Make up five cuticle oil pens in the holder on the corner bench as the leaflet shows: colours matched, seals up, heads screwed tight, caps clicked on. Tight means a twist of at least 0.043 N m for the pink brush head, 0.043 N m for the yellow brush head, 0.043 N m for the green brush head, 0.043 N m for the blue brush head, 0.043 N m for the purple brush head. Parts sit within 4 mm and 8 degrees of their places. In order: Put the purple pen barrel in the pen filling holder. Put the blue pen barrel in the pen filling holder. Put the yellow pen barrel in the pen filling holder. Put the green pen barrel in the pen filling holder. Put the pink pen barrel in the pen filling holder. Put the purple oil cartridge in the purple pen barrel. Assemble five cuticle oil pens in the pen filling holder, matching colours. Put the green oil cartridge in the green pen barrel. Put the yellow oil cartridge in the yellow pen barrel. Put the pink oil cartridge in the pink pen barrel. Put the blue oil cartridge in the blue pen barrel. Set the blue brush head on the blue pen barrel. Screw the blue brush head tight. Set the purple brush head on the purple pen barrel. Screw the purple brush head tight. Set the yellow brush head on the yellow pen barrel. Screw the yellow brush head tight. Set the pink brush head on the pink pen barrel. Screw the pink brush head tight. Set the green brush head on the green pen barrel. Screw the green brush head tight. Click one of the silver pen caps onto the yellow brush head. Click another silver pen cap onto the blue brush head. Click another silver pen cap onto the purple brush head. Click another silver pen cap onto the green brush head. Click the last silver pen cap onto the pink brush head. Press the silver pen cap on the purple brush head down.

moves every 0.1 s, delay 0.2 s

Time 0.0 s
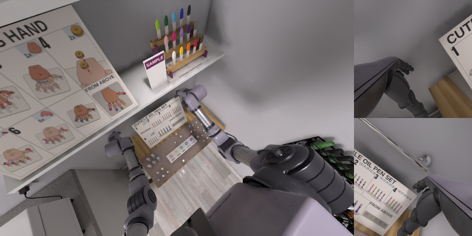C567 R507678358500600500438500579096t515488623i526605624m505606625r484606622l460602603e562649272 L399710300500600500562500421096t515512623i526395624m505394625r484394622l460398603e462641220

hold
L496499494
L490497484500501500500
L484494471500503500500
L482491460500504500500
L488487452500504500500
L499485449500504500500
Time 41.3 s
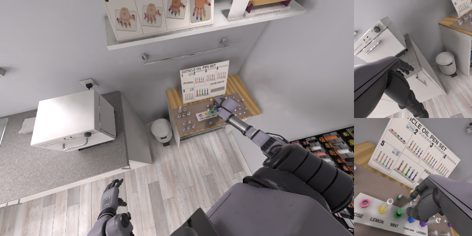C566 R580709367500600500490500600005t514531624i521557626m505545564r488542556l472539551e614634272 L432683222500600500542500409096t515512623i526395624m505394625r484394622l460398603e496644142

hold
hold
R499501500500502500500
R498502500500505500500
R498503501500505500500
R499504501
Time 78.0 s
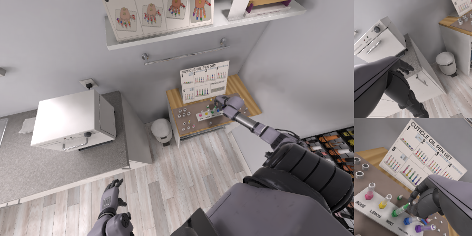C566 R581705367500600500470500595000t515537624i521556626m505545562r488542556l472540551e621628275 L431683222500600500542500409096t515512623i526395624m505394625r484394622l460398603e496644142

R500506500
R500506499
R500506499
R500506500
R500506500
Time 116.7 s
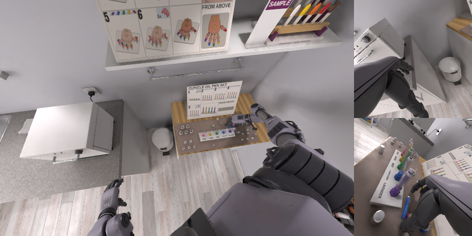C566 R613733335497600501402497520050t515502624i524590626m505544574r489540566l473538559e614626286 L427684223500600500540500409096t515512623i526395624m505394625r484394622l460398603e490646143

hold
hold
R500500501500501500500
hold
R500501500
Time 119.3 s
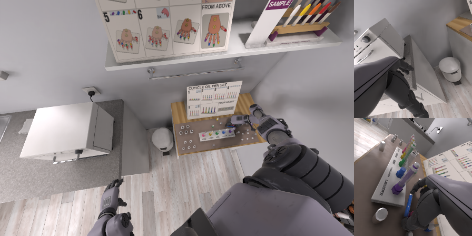C566 R613736335498600500402498521044t515506624i524585626m505544574r489540566l473538559e606628291 L427684223500600500540500409096t515512623i526395624m505394625r484394622l460398603e490646143

Rt500504500i500495500
Rt500503501i500497500
Rt500508500i499494499m500500497r500500498l500500498
Rt500511500i499491499r500500497
Rm500500497l500500497
Rt500511499i499491499m500500497r500500497
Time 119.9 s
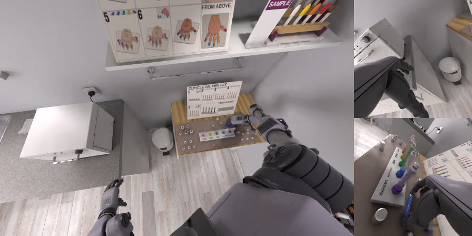C566 R613736335498600500402498521040t515507625i524581626m505544574r489540566l473538559e606628291 L427684223500600500540500409096t515512623i526395624m505394625r484394622l460398603e490646143

Rm500500497r500500497l500500498
Rm500500497l500500498
Rt501511500m500500497r500500497l500500498
R499499500
R499498500m500500497r500501497l500501498
R500496499
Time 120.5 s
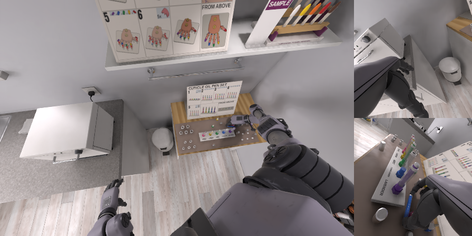C566 R613736335498600500402498521039t514508624i524580626m505544568r489540560l473538555e606628291 L427684223500600500540500409096t515512623i526395624m505394625r484394622l460398603e490646143

R501494499m500500497r500501498l500501498
R501493499
R500492500
R500491499m500501499r500501499l500501499
R500492499
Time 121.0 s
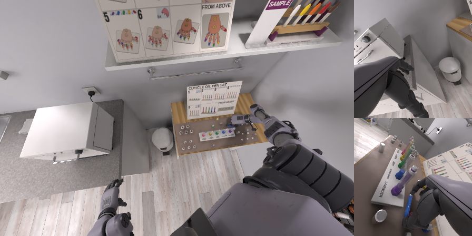C566 R613734335498600500402498521039t514508624i524580626m505544564r488541557l473539552e613626286 L427684223500600500540500409096t515512623i526395624m505394625r484394622l460398603e490646143

R500495500
hold
hold
R500500499
hold
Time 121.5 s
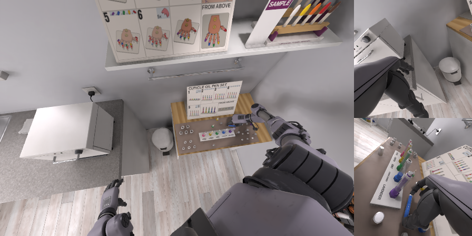C566 R613730335497600501402497521039t514508624i524580626m505545563r488542556l472540551e618623283 L427684223500600500540500409096t515512623i526395624m505394625r484394622l460398603e490646143

hold
R501494501
R500488501
R499484501
R497484500
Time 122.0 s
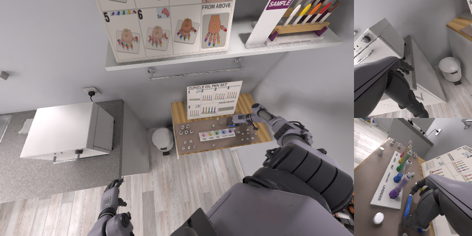C566 R613729335497600500402497521039t514508624i524580626m505545563r488542556l472540551e619622283 L427684223500600500540500409096t515512623i526395624m505394625r484394622l460398603e490646143

R493486501
R488489502500499500500
R484493503
R483497503500499501500
R483499503
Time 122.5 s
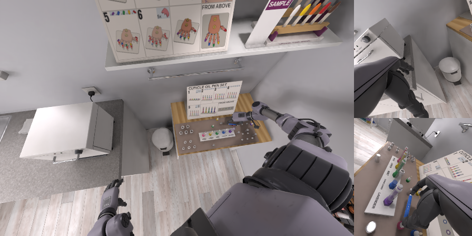C566 R609722335498600500402498520039t514508624i524580626m505545563r488542556l472540551e627614281 L427684223500600500540500409096t515512623i526395624m505394625r484394622l460398603e490645143

R483500503
R483500504500499500500
R482500504
R482500504t503511500r500501500l500501500
R483500503
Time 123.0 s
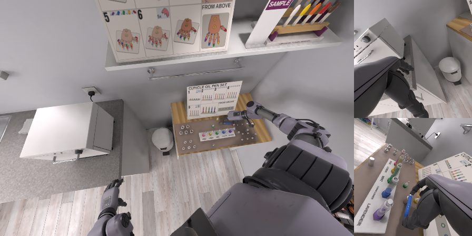C566 R600721337497600500402497519039t514508624i524580626m505545563r488542556l472540551e627614281 L427684223500600500540500409096t515512623i526395624m505394625r484394622l460398603e490646143

R483500503501499500500
R482499503
R482500503500499500500
R483500504
R483500504t500510499i499490499
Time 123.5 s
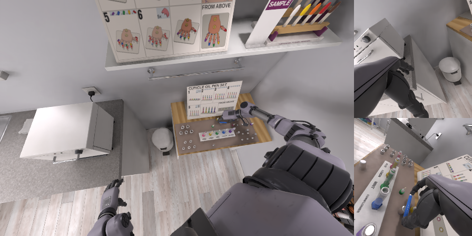C566 R591721339497600501402497518039t516508625i524581626m505545563r488543556l472541551e625617280 L427684223500600500540500409096t515512623i526395624m505394625r484394622l460398603e490646143

R483500504500499500500
R483500503
R482500503
R482500503
R483500503500499500500
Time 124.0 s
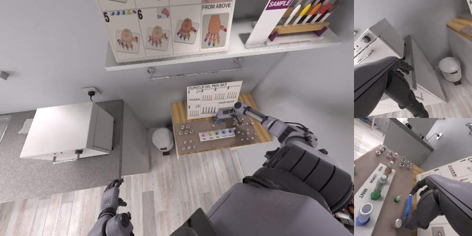C566 R582721341497600500401497516039t515508624i524581626m505545563r488543556l472541551e622621279 L427684223500600500540500409096t515512623i526395624m505394625r484394622l460398603e490646143

R483501504
R483502504
R485507502
R489511502
R493515501
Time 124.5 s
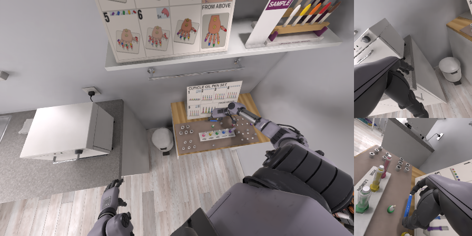C566 R573722343497600500401497515039t515508624i524581626m505545563r488543556l472541551e617627279 L427684223500600500540500409096t515512623i526395624m505394625r484394622l460398603e490646143

R497517501
R499518500
R500517500
R500515500
R501512500
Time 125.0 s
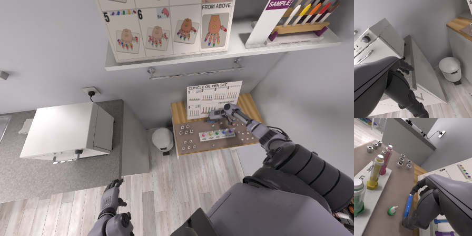C566 R570730343497600500401497515039t515508624i524581626m505545563r488543556l472541551e609634279 L427684223500600500540500409096t515512623i526395624m505394625r484394622l460398603e490646143

R500507500
hold
hold
hold
hold
R500501501500499500500
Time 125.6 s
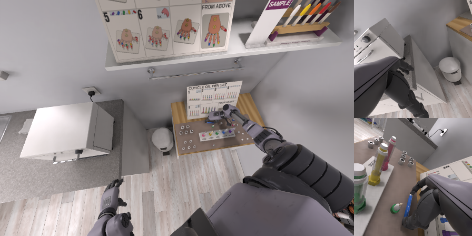C566 R570735343497600500401497515039t515508624i524581626m505545563r488543556l472541551e604636280 L427684223500600500540500409096t515512623i526395624m505394625r484394622l460398603e490646143

R500502501
R500502500500500500500
R500502499
R500502499
hold
R500502500
